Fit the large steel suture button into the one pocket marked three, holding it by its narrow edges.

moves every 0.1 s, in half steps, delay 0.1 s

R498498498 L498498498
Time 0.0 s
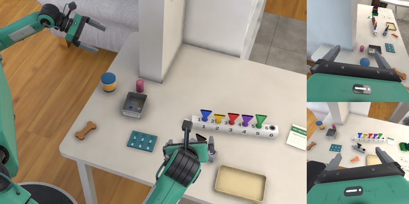C550 R533759430519559579597476495110e473794345 L453778564589543489483510402110e326804579

L505506489501500504500
L520518470500500512500
R498498500 L534528454501500520500
L542536443503500527500
L542540441502500529490
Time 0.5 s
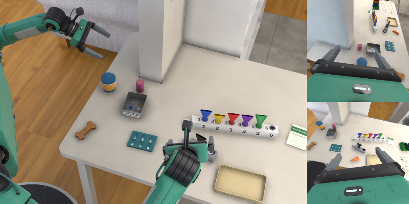C550 R532758430519559579597476494110e473794345 L458782558584552489482509402110e331799584

L540540441502500529500e610496520
L540540441503500527489e624534494
L545544433502500529500e636544477
L549550430502500533490e639540469
L550556428502500533500e637538457
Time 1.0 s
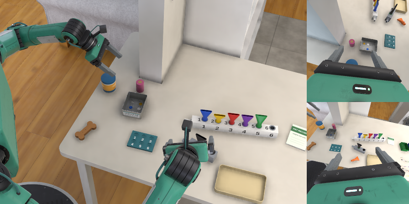C550 R532758430519559579597476495110e473794345 L469793544570571491481506402089e359798589

R498500498 L545560431502502533493e621534449
L540558439502502531500
L535554446502500529500
L525544459501500520500
L518534470500500512500
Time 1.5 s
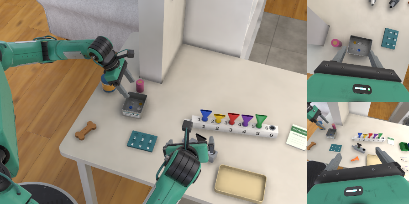C550 R533759430519559579597476495110e473794345 L482808528547588491480501402072e389806578

L508520485
L503506494
L498500500500500500500
hold
hold
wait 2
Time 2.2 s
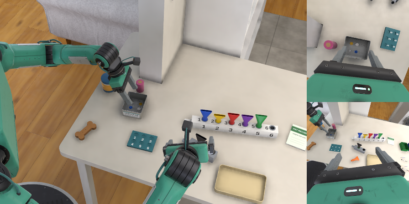C550 R533759430519559579597476495110e473794345 L485814523542590491480500402072e394808574

hold
hold
L496496499
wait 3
L506504499502500512460
L514508498507502523460e554474491
L517512496508502529460e561458498
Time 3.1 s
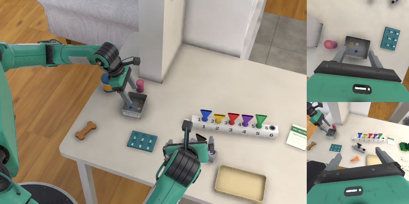C550 R532758430519559579597476495110e473794345 L485814523539592492480500402071e395807574

L515516496508502529469e557454499
L510520497506500529500e553456497
L508524499506500529500e549458494
L506526499506502529500e547460492
L506526499507502527500e543462491
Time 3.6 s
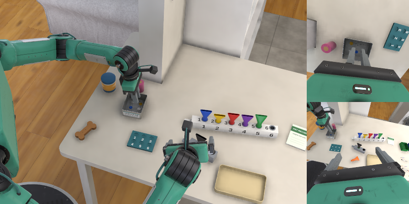C550 R533759430519559579597476495110e473794345 L488818523516599497479500402018e409796573

L502530500504500517500e526470499
L498534500501500506500e507478507
L496534501e499486510
L498526502500500500500e499492506
L498516502e500498502
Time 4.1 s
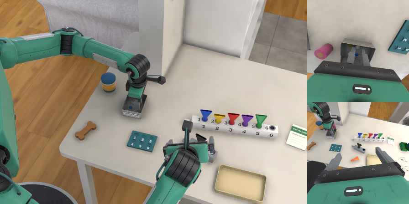C550 R533758430519559579597476495110e473794345 L490827522500600500478500402018e414789574

hold
L498500500
hold
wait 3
L500500498
L502504498
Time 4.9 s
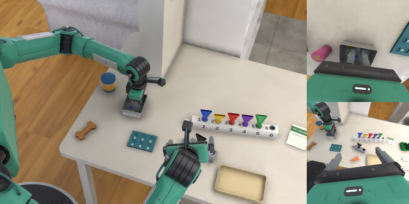C550 R533759430519559579597476495110e473794345 L490830523500600500478500402018e414789575

L502508498
L500508498
L498506500
L498504500
L498504502
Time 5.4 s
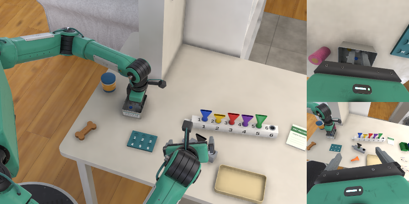C550 R533759430519559579597476495110e473794345 L490832522500600500478500402018e414790574

L498504500
L498504500
L498504500
L498498500
hold
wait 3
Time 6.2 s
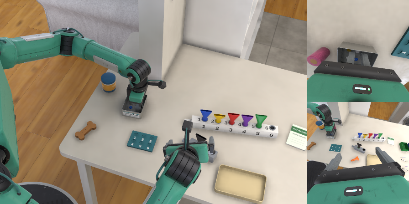C550 R533759430519559579597476495110e473794345 L490833522500600500478500402018e414790574

hold
L498498502500500500497
hold
L498498500500500500494
hold
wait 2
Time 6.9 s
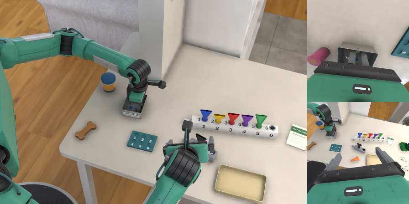C550 R533759430519559579597476495110e473794345 L490833522500600500478500402013e414790574

L498484500500500500497
L498468502
L500450502
L500442498e515466506
L502446486e524456503
L508460471e529468492
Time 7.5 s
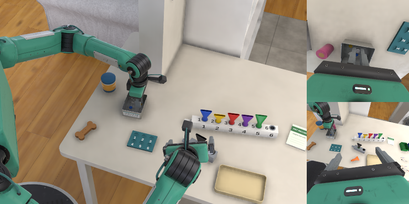C550 R533759430519559579597476495110e473794345 L491824522500600500478500402013e416786575

L517478444e544474473
L524492420e556476457
L531500403e564486440
L534506395
L533518399
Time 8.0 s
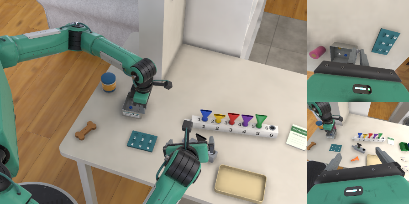C550 R533759430519559579597476495110e473794345 L496819506500600500478500402013e428778567

L530528409
L521536434
L512536457
L505528480
L499516494
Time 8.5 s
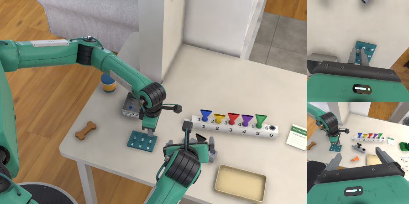C550 R533759430519559579597476495110e473794345 L504826486499600500478500402013e438782551

L498508502
L498504502500500498500
hold
L498498502
hold
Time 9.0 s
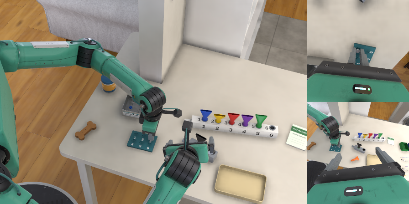C550 R533759430519559579597476495110e473794345 L504829485500600500478500402013e438783550

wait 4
L498502502
L498504502
L498506502
L498506502
L498506500
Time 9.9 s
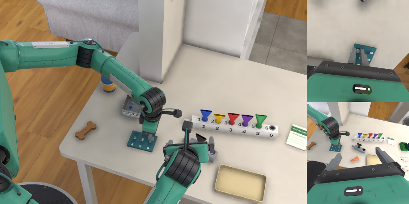C550 R533759430519559579597476495110e473794345 L504830485500600500478500402013e438783551

hold
hold
L498498502
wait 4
L496500499500500500505
hold
hold
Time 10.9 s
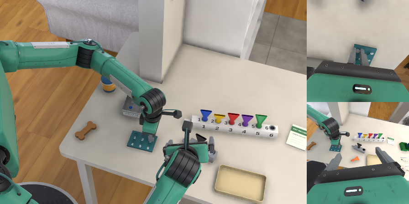C550 R533759430519559579597476495110e473794345 L504831485500600500478500402017e438784550

L498498502
L498494502
L498480502498500498500
L500460502499500496531
L500444502498498486500
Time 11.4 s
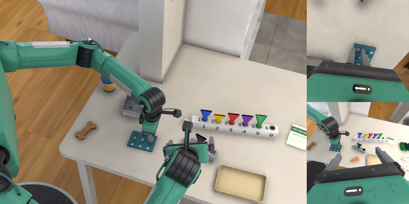C550 R533759430519559579597476495110e473794345 L504830485500600500478500402018e438783551

L498436500497498473540
L494436501494498469540
L492434503494498467540
L487436504494498467532
L484438502494498469500
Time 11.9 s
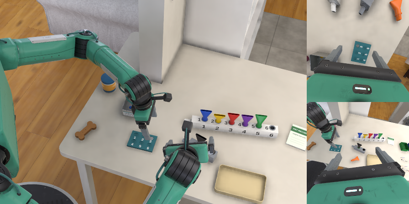C550 R533759430519558579597476495110e473794345 L503813485525597497480502402107e435779558

L486448502495498475500
L490462503498498482500
L494480501499500490500
hold
hold
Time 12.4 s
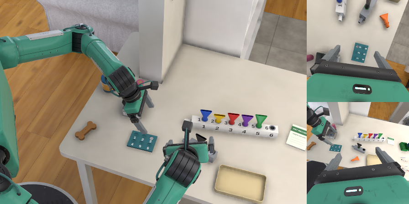C550 R533759430519559579597476495110e473794345 L501803485541591495482503402110e431777564

hold
hold
hold
L498498502
hold
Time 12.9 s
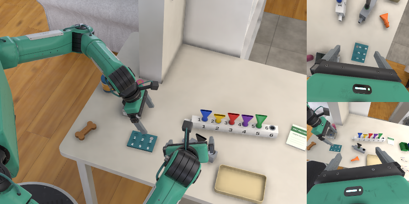C550 R533759430519559579597476495110e473794345 L501803485541591495481503402110e431777564

hold
hold
hold
hold
hold
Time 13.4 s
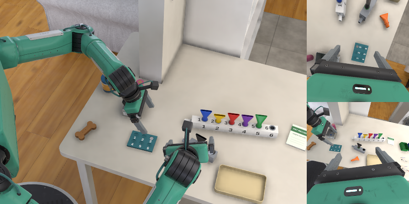C550 R533759430519559579597476495110e473794345 L501803486541591495481503402110e431777565

done
